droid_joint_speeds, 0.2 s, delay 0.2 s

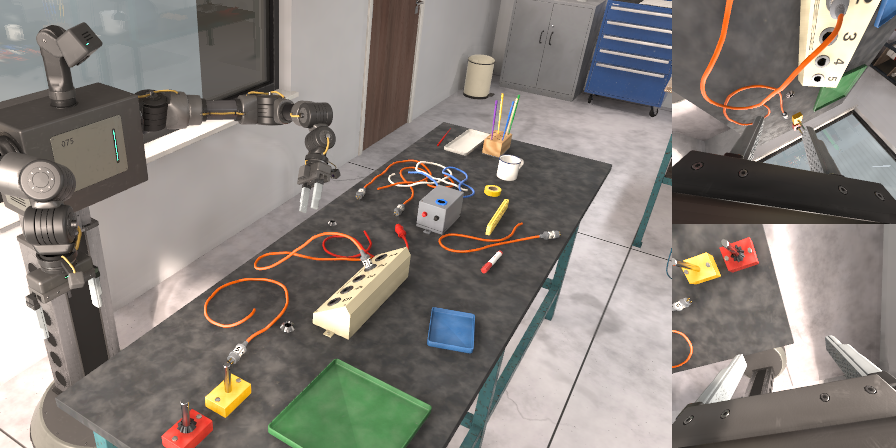R joints 129 36 -132 86 -75 31 132, 559 -387 292, 1 0 -100, 0 -100 0, 110. L joints 75 62 -62 87 -68 22 2, 586 365 224, 31 -65 -69, 80 -22 56, 54. Torso joints 780. Base. Camera 1503 -897 1091, -47 72 -51, 82 57 4

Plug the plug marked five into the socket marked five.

[0.02, 0.02, 0.01, 0.05, -0.01, -0.02, 0.03, 0.00, -0.01, 0.03, 0.01, 0.05, 0.01, 0.00, 0.02, 0.51, 0.000, 0.002, 0.000, 0.00]
